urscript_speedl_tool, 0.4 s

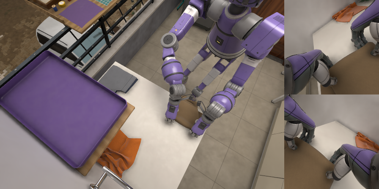R 189 920 249, 17 98 5, -39 11 -91, 26, tips 15 25 124, 21 67 126, 4 65 126, -13 67 121. L 307 921 176, 6 99 14, 54 -15 83, 29, tips 15 -24 124, 21 -69 125, 4 -68 125, -13 -65 122. Base. Camera 1739, -1 92 40, 100 1 0

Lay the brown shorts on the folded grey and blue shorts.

speedl(in_tool([0.000, -0.011, 0.001, 0.07, 0.01, 0.04]), a=5) # right
rq_move(245) # right
set_thumb([0.000, 0.011, 0.001]) # right
set_index([0.000, -0.017, 0.000]) # right
set_middle([0.000, -0.016, 0.000]) # right
set_ring([0.000, -0.012, 0.000]) # right
speedl(in_tool([-0.001, 0.011, 0.002, -0.08, 0.00, 0.00]), a=5) # left
rq_move(229) # left
set_thumb([0.000, -0.008, 0.000]) # left
set_index([0.000, 0.011, 0.001]) # left
set_middle([0.000, 0.013, 0.000]) # left
set_ring([0.000, 0.018, -0.002]) # left
set_base([0.000, 0.000, 0.000])
